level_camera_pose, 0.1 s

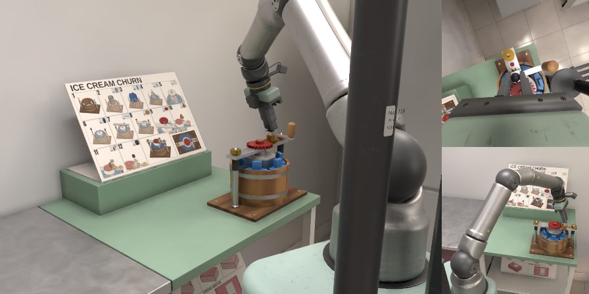R 146 287 1263, 29 94 19, 55 0 -84, 19. Base. Camera 512, 0 27 96, 100 1 0
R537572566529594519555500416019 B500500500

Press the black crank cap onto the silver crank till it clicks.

R537572566529594519555500416008
